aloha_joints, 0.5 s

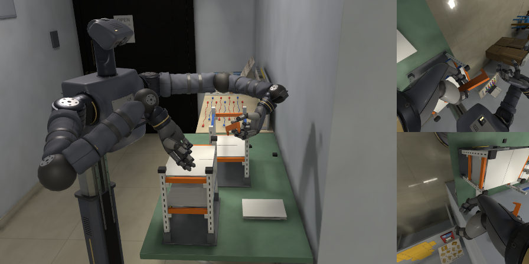R joints 74 50 -55 126 74 -91 -84, 506 -178 435, 86 -10 -51, -38 55 -75, 40, tips 15 19 124, 24 74 125, 6 74 126, -10 40 66, -21 39 60. L joints 88 41 -87 68 145 -91 61, 521 126 447, -71 -71 0, -29 29 91, 15, tips 14 -31 124, 23 -61 125, 6 -62 125, -11 -42 56, -22 -42 51. Torso joints 860. Base. Camera 1019 -1000 903, -47 81 -36, 87 49 -4
[1.529, 0.714, -1.511, 1.181, 2.525, -1.593, 1.062, 0.16, 0.014, -0.031, 0.124, 0.023, -0.061, 0.125, 0.006, -0.062, 0.125, -0.011, -0.042, 0.056, -0.022, -0.042, 0.051, 1.293, 0.878, -0.959, 2.205, 1.286, -1.587, -1.461, 0.41, 0.015, 0.019, 0.124, 0.024, 0.074, 0.125, 0.006, 0.074, 0.126, -0.010, 0.040, 0.066, -0.021, 0.039, 0.060, 0.860, 0.000, 0.000, 0.000]

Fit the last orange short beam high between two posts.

[1.529, 0.721, -1.510, 1.190, 2.525, -1.592, 1.064, 0.01, 0.016, -0.046, 0.119, 0.023, -0.053, 0.122, 0.006, -0.054, 0.122, -0.011, -0.043, 0.056, -0.022, -0.042, 0.051, 1.295, 0.876, -0.959, 2.208, 1.286, -1.589, -1.456, 0.42, 0.015, 0.020, 0.124, 0.024, 0.074, 0.125, 0.006, 0.075, 0.126, -0.010, 0.040, 0.065, -0.021, 0.039, 0.060, 0.860, 0.022, 0.003, 0.286]
